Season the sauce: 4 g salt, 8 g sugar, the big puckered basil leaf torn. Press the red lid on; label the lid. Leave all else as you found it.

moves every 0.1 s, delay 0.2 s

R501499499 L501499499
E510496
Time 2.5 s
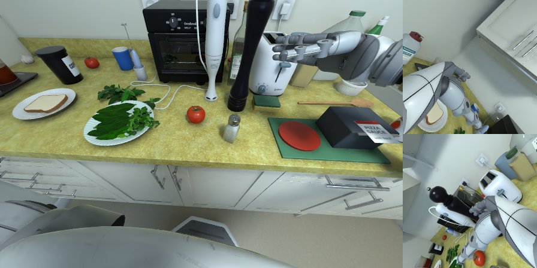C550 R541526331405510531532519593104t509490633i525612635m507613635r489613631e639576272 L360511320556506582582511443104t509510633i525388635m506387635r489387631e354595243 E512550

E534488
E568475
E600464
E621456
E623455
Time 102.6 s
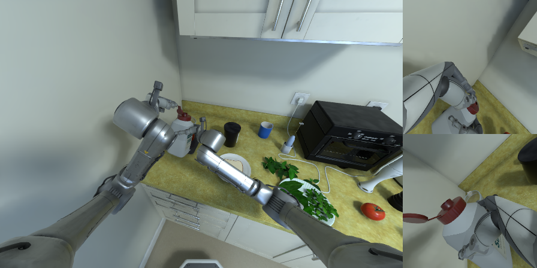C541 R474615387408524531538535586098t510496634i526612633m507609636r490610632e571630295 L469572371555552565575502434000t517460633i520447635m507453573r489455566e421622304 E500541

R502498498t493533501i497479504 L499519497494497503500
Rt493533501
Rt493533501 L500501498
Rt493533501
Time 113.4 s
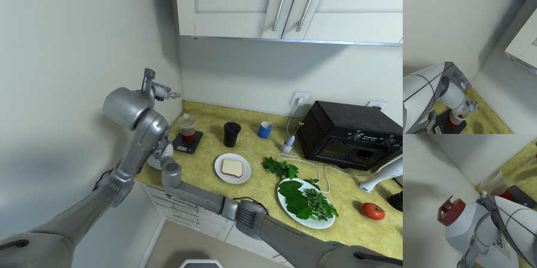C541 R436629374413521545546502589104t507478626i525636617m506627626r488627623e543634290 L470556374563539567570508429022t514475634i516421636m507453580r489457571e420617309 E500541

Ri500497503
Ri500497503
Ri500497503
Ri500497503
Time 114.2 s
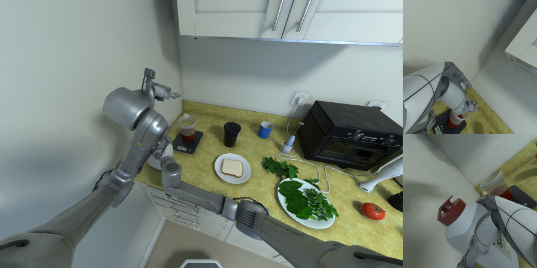C541 R437628373413521545546502589104t507477626i524629624m506627626r488628622e544634289 L470556374563539567570508429022t514475634i516421636m507453580r489457571e421617309 E500541

R541482480e538507494
R545480480501499498500e543504496
R546480483503498494500e547499500
R542483489505496490500e548491508
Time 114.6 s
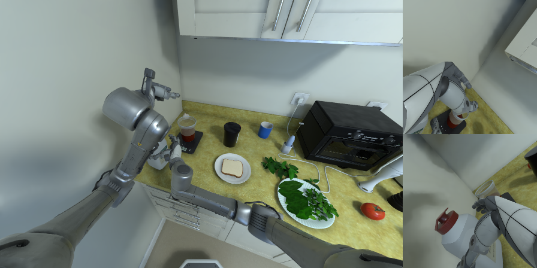C541 R452622366413522545546500589104t507477626i524627626m506627626r488628622e558638287 L470556374563539567570508429022t514475634i516421636m507453580r489457571e420617309 E500541

R537487495506494487500e548483515
R534489498507493485500e546478518
R534489499508494484500e546474518
R533489499508494484500
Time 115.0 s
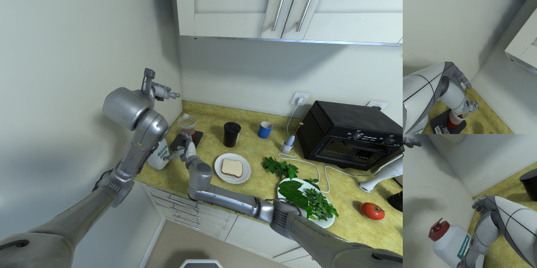C541 R467617363415534541538486591104t507477626i524627626m506627626r488628622e578632291 L470556374563539567570508429022t514475634i516421636m507453580r489457571e420617309 E500541

R533490500507493484500
R533491501507493484500
R534492502507493484500e543463512
R534494503507494483500e542461510
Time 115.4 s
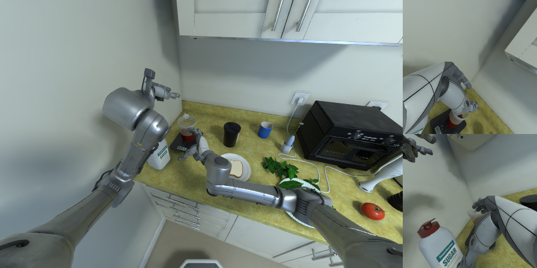C541 R481614364421548538525469592104t507477626i524627626m506627626r488628622e595621296 L470556374563539567570508429022t514475634i516421636m507453580r489457571e420617309 E500541

R535495505507494483500e540460506
R535496507507494484500e537461502
R536498508507493484500e536461499
R537499509507493484500e533461497
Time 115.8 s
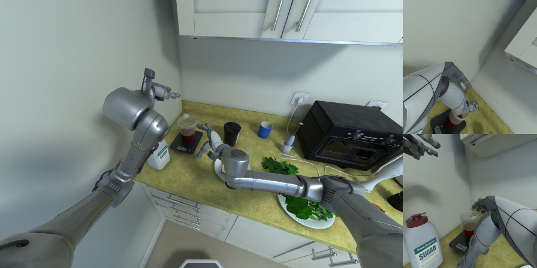C541 R496613366431562537508456589104t507477626i524627626m506627626r488628622e612605298 L470556374563540567570508429022t514475634i516421636m507453580r489457571e420618309 E500541

R537499510507493484500e530461496
R536500510507494484500e527463494
R535500509507494484500e523466493
R531499508506495486500e519471493
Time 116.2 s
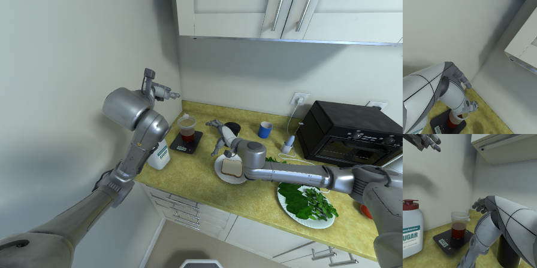C541 R512614370443573537488447584104t507477626i524627626m506627626r488628622e625589296 L470556374563540567570508429022t514475634i516421636m507453580r489457571e420617309 E500541

R526499506505495488500e515476494
R517499504503497493500e508484497
R507500502501499497500e503494499
Re500499501
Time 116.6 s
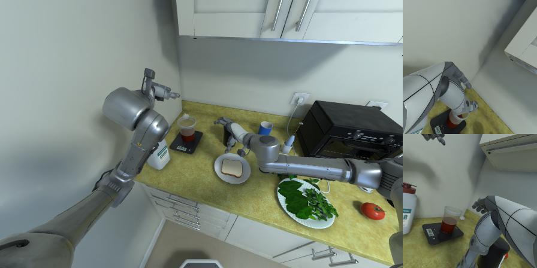C541 R523614373453579540474445579104t507477626i524627626m506627626r488628622e631579293 L470556374563540567570508429022t514475634i516421636m507453580r489457571e420617309 E500541

hold
hold
R499498498
hold
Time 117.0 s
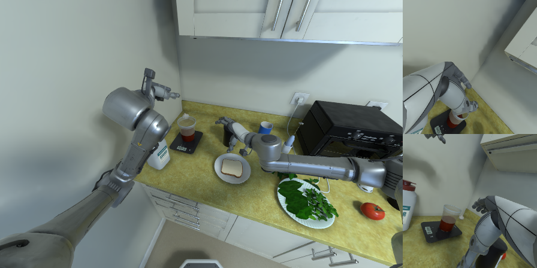C541 R524614373453579539473445579104t507477626i524627626m506627626r488628622e631579293 L470556374563540567570508429022t514475634i516421636m507453580r489457571e420617309 E500541

B499499499
B497493495
B493482489
B488470482
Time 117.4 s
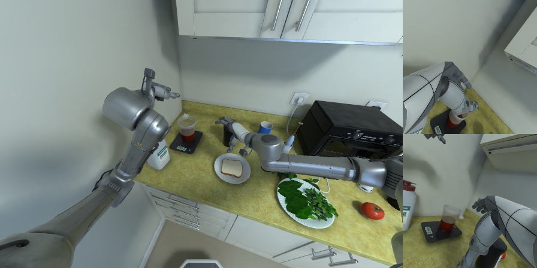C541 R524614373454579539473445579104t507477626i524627626m506627626r488628622e632578293 L470556374563539567570508429022t514475634i516421636m507453580r489457571e421617309 E500541

B483460475
B479452468
B476445464
B474440461
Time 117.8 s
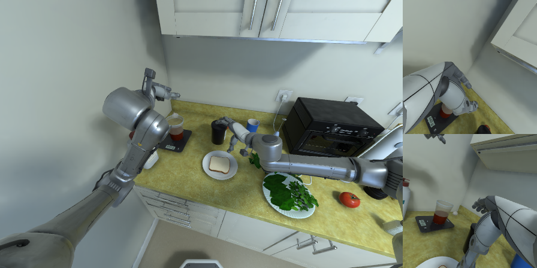C542 R524614373454579539473445579104t507477626i524627626m506627626r488628622e632578292 L471556373563539567570508429022t514475634i516421636m507453580r489457571e421617309 E500541

B472437459
B472437458
B473439460
B475443462
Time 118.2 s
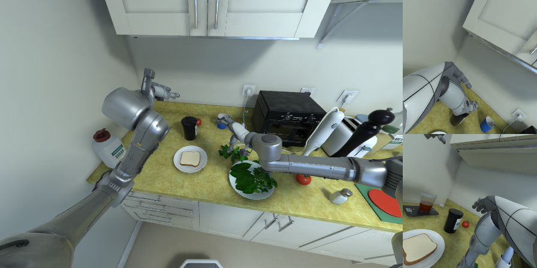C541 R523614373453579539474445579104t507477626i524627626m506627626r488628622e631578293 L470556373563540567570508429022t514475634i516421636m507453580r489457571e420617309 E500541

B477449466
B481456471
B486465478
B491477485
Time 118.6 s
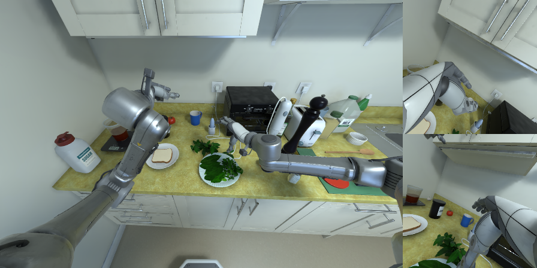C541 R523614374453579539474445579104t507477626i524627626m506627626r488628622e629579294 L469556374563540567570508429022t514475634i516421636m507453580r489457571e418617309 E500541

B495489492
hold
hold
hold
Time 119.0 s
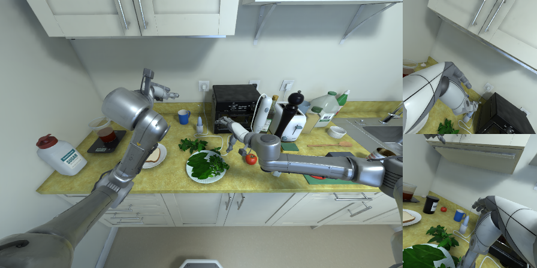C541 R522614374453579539474445579104t507477626i524627626m506627626r488628622e629579294 L469556374563540567570508429022t514475634i516421636m507453580r489457571e418618309 E500541

hold
hold
hold
hold
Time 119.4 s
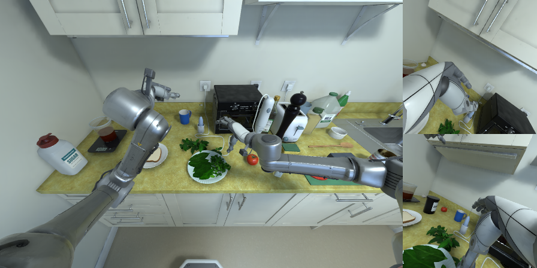C541 R523614373453579540474445579104t507477626i524627626m506627626r488628622e631578293 L470556374563540567570508429022t514475634i516421636m507453580r489457571e420617309 E500541

hold
hold
hold
Rt500500501
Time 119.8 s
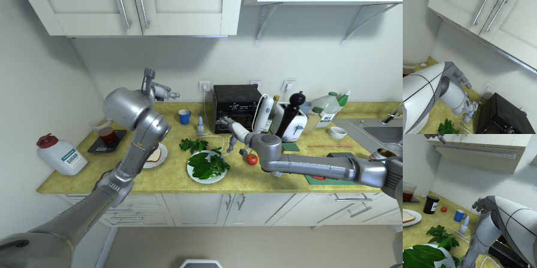C541 R524614373453579539474445579104t507477626i524627626m506627626r488628622e631578293 L470556374563540567570508429022t514475634i516421636m507453580r489457571e420617309 E500541

Rt502514506i501506497m500504500
Rt508554511i502512494m500516498r499506498
Rt515590500i503519487m499526493r496518492
Rt520607472i503521482m499530486r494522489
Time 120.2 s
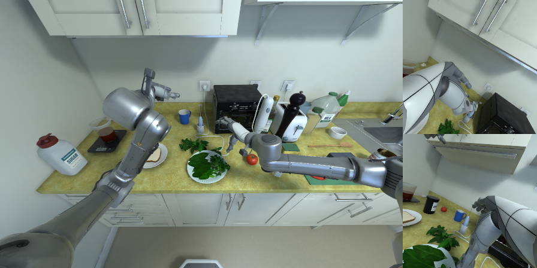C541 R523614373453579539474445579104t509494633i525633623m506633626r488629622e631578293 L470556374563540567570508429022t514475634i516421636m507453580r489457571e420617309 E500541

Rt516576467i502515487m499519489r494518488
Rt509541473i502508492
Rt503511491i500501499m500503497r498506494
Rt500498500i495484515m499488510r500500501
